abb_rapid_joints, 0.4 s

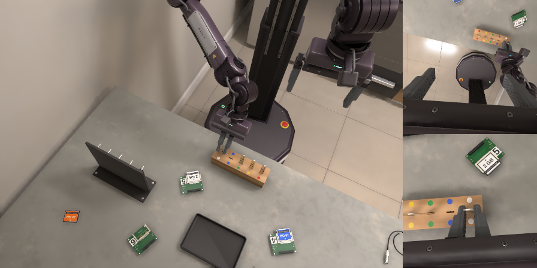R joints 22 19 -64 79 0 -62 73, 509 -58 73, 49 -8 -87, -15 -99 0, 12. L joints 122 26 -117 95 -76 27 156, 505 123 446, 0 0 -100, 0 -100 0, 110. Torso joints 936. Base. Camera 968 9 962, -48 -15 -87, -33 94 2
T_ROB_R: MoveAbsJ [22.5,19.4,-64.1,78.6,0.5,-62.0,72.6], vmax, fine, tool0;
T_ROB_R: g_MoveTo 11.8;
T_ROB_L: MoveAbsJ [122.1,25.9,-116.8,95.3,-75.9,27.3,156.0], vmax, fine, tool0;
T_ROB_L: g_MoveTo 110.0;
Set_torso [935.7];
Set_base [0.0,0.0,0.0];

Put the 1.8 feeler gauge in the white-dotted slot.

T_ROB_R: MoveAbsJ [22.4,19.5,-64.1,78.7,0.5,-62.1,72.6], vmax, fine, tool0;
T_ROB_R: g_MoveTo 26.8;
T_ROB_L: MoveAbsJ [122.1,26.0,-116.7,95.4,-75.9,27.2,156.0], vmax, fine, tool0;
Set_base [0.2,0.2,0.0];
